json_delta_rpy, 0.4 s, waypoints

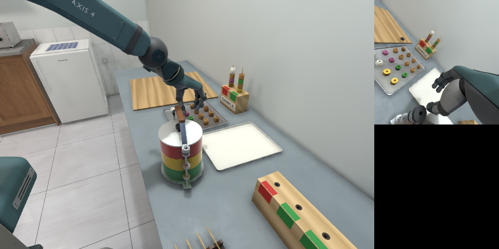R 219 -568 1040, 0 0 -100, 24 -97 0, 34, tips 11 22 124, 23 71 125, 6 71 125. Base. Camera -329 -410 1382, 78 -21 -58, -28 -96 -2

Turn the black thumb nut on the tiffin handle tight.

{"arm": {"position": {"x": 24.2, "y": 32.6, "z": -0.5}, "rotation": {"roll": 0.1, "pitch": 0.2, "yaw": 3.6}, "thumb": {"thumb_x": 4.0, "thumb_y": 1.0, "thumb_z": 0.0}, "middle": {"middle_x": 0.0, "middle_y": 0.5, "middle_z": -0.3}}}
